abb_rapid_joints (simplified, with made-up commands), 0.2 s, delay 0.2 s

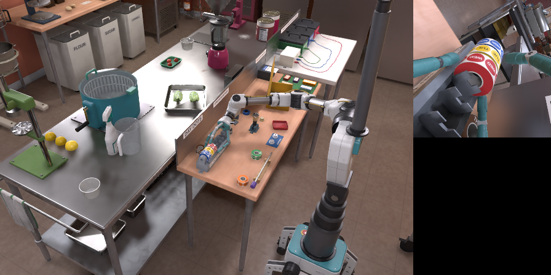R joints 71 36 -69 75 137 -57 -17, 677 29 91, -1 95 -32, 86 17 47, 73, tips 0 -43 200, 37 21 199, -38 22 199. Torso joints 277. Base. Camera -4 1309 1318, 38 -68 -63, -87 -49 1
MoveAbsJ [71.3,35.9,-69.3,75.0,136.6,-57.4,-17.1], v10, fine, tool0;
g_MoveTo 73.2;
Set_thumb [0.0,-43.0,199.9];
Set_index [36.6,21.4,199.2];
Set_middle [-37.6,22.0,199.3];
Set_torso [276.9];
Set_base [0.0,0.0,0.0];

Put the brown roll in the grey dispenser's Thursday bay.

MoveAbsJ [77.9,36.4,-69.9,76.3,135.0,-62.7,-14.9], v200, fine, tool0;
Set_thumb [0.0,-42.9,199.9];
Set_index [36.9,21.6,199.2];
Set_middle [-37.3,22.1,199.3];
Set_base [0.0,0.1,0.0];
